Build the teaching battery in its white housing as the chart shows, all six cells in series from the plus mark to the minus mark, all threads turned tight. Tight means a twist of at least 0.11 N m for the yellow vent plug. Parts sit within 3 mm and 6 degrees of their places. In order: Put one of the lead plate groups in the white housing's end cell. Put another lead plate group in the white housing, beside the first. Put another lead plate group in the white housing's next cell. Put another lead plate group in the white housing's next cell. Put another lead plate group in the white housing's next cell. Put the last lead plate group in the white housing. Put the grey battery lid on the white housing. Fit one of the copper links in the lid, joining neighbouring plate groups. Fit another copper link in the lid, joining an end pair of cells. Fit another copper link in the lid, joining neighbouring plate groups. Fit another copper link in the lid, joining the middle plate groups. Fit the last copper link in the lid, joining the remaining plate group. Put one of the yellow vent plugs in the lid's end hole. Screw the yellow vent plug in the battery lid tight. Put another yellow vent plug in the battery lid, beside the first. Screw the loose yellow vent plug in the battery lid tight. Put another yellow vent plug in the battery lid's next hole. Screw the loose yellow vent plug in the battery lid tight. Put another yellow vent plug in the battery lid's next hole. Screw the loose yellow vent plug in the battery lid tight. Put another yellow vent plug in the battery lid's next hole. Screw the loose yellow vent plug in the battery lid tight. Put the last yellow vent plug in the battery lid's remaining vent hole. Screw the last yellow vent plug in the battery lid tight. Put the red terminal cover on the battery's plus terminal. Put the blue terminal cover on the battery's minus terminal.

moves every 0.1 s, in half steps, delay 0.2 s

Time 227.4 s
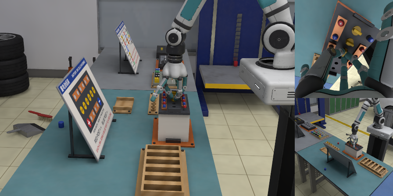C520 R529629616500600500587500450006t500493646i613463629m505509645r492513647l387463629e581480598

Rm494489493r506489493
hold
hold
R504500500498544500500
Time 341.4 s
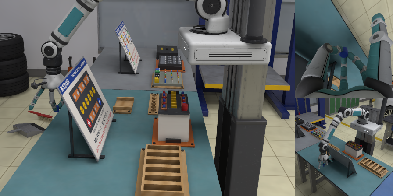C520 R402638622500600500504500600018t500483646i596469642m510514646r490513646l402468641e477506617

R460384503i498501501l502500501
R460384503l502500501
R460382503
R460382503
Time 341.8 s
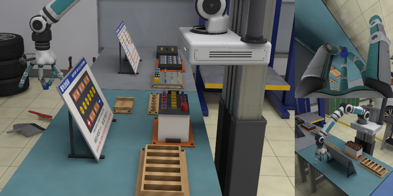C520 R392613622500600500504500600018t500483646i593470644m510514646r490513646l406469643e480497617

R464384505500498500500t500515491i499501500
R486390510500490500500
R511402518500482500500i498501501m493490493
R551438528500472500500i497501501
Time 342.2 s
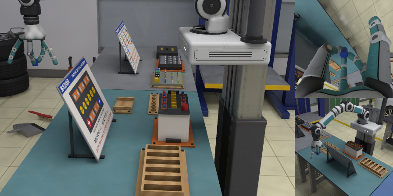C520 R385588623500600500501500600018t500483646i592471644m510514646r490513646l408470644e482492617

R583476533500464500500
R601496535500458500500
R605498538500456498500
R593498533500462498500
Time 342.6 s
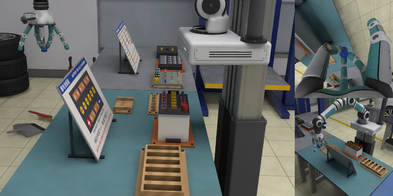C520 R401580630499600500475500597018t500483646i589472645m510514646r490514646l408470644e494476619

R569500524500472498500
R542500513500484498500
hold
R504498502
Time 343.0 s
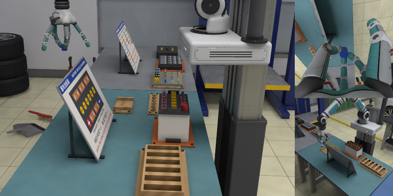C520 R416580635500600500454500589018t500483646i589472645m510514646r490514646l408470644e503466621

R502498502500500500500
hold
hold
hold
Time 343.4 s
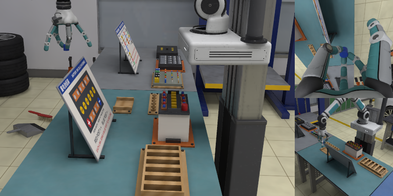C520 R416580635500600500454500589018t500483646i589472645m510514646r490514646l408470644e504466621

B499501500
B494504500
B485509500
B474516500
B465522500
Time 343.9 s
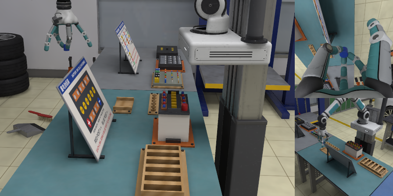C520 R417581634500600500454500589018t500483646i589472645m510514646r490514646l408470644e507466619

B458526500
B453529500
B451531500
B451531500
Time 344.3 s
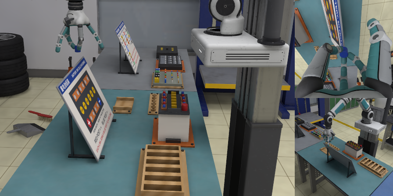C520 R435580625500600500454500589018t500483646i589472645m510514646r490514646l408470644e525466609

B453529500
B458527500
B464523500
B472517500
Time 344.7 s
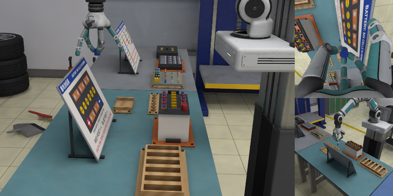C520 R456580612500600500454500589018t500483646i589472645m510514646r490514646l408470644e545466597

B482511500
B493505500
hold
hold
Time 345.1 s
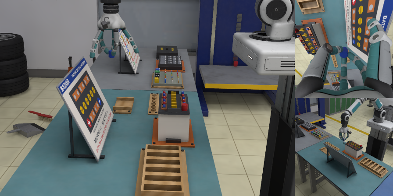C520 R468580606500600500454500589018t500483646i589472645m510514646r490514646l408470644e554467592

hold
hold
hold
hold
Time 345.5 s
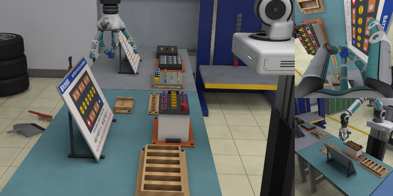C520 R466581606500600500454500589018t500483646i589472645m510514646r490514646l408470644e554466592

hold
R524512509500490500500
R551526518500480500500
R577536527500472500500
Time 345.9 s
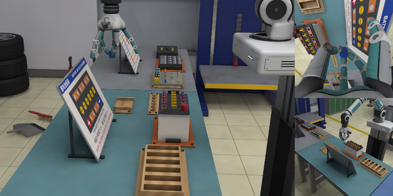C520 R467581606500600500453500588018t500483646i589472645m510514646r490514646l408470644e555466593

R591544531500464500500
R597550533500462500500
R599552533500460500500
R599554535500460500500
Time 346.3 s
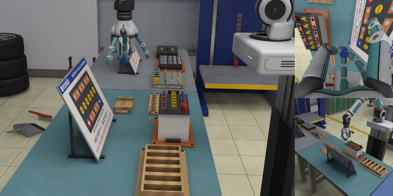C520 R484590612500600500434500575018t500483646i589472645m510514646r490514646l408470644e561461595

R599554535500460500500
R599552533500460500500m494490494
R599552533502460500500
R601552533502460498500
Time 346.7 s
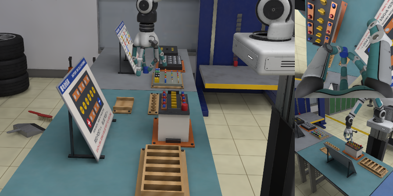C520 R505602620499600499414500551018t500483646i589472645m510514646r490514646l408470644e566459600

R599552533500460498500
R595550533500462500500
R589546531502466500500
R569536522502472500500
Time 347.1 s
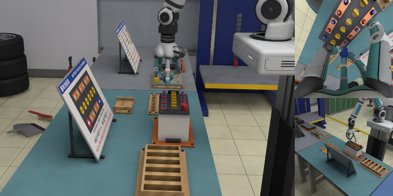C520 R527614627500600499403500523018t500483646i589472645m510514646r491514646l408470644e568460607

R550524516500480498500
R526512507500490498500
hold
R502498500m493491494r506487492
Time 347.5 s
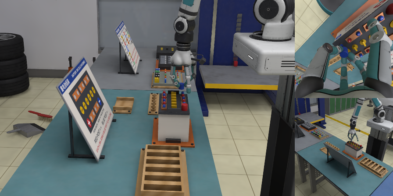C520 R540621631500600499400500505018t500483646i589472645m510514646r491514646l408470644e568462613

hold
R502500502
R502512504
R500524504
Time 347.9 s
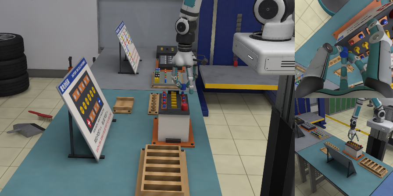C520 R540621632500600500400500505018t500483646i589472645m510514646r490513646l408470644e568462613

R500532502
R502534500
R502520500
hold
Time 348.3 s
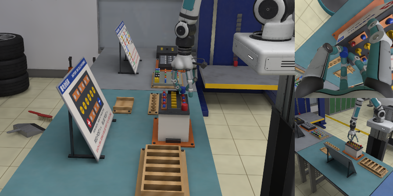C520 R540627632500600500400500505018t500483646i589472645m510514646r490513646l408470644e563467617

R502498500
hold
Rt500511494m495493496r506491495
Rt500504498m498497499r502497498
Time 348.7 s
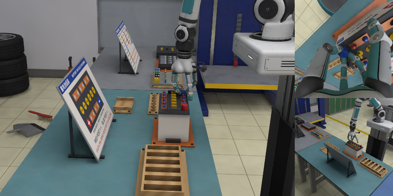C520 R540629632500600500400500505018t500483646i589472645m510514646r490513646l408470644e562468617

R502496500t500499500m500501500r499500500
Rr499500500
Rm500501500r499500500
Rt500500499m501501499r500501499
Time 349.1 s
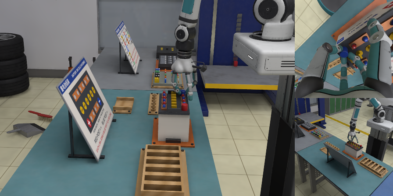C520 R540628632500600500400500505021t500481646i589472645m511515646r489515647l408470644e563467617

Rt500497499i502499499m502502499r498503499l499500499
Rt500492500i509497495m504505500r495507500l492498495
R502496500t500489501i513496492m506508501r493509501l487496492
R502476500t500489501i513496492m507510501r493509501l487496491
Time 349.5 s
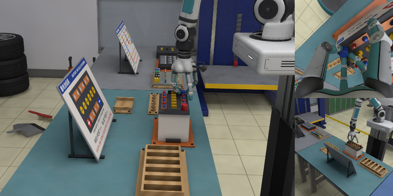C520 R540628632500600500400500505028t500477646i591471644m513518645r487518646l406469643e563468617

R502452504t500490501i514495490m508510501r491511501l490497492
R503436522t500492500i511496493l496499496
R504428546i508497494
R502430572m501502500
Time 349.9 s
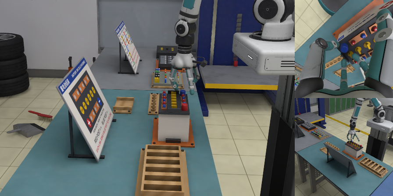C520 R540619634500600500400500505056t500464647i608465633m521529647r479529647l395466636e569461613

R501434590i502499498l495498496
R501438596
R501444590
R502456570l496499496
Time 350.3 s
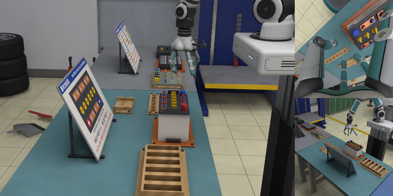C520 R540605652500600499400500505060t500462647i612463629m522530647r477531647l393465634e580457614

R500468548l496499496
R501482524
Rl498499498
hold
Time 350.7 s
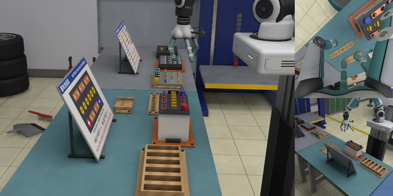C520 R540598664500600499400500505060t500462647i613463629m522531647r477531647l391465633e583456616

hold
Rl496499496
hold
R500500496
Rl498499498
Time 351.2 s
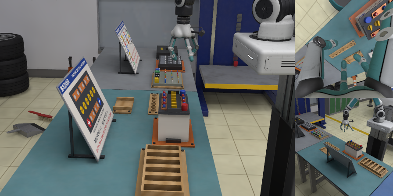C520 R540598664500600500400500505060t500462647i613463629m522531647r477531647l391465633e583456616

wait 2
R502498500l496499496
hold
Rl497499498
hold
Rl496499496
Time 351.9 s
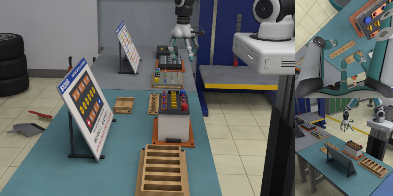C520 R540598663500600500400500505060t500462647i613463629m522531647r477531647l391465633e583456615

hold
hold
hold
hold
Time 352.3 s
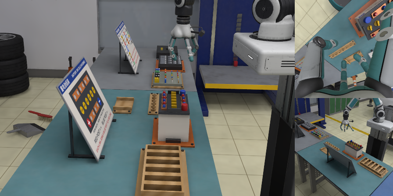C520 R540598663500600500400500505060t500462647i613463629m522531647r477531647l388464630e583456615

hold
hold
hold
hold
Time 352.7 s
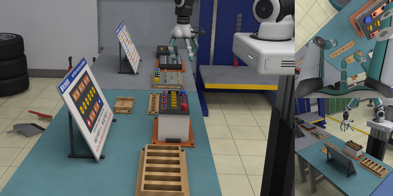C520 R540598663500600500400500505060t500462647i613463629m522531647r477531647l387464629e583456615

done
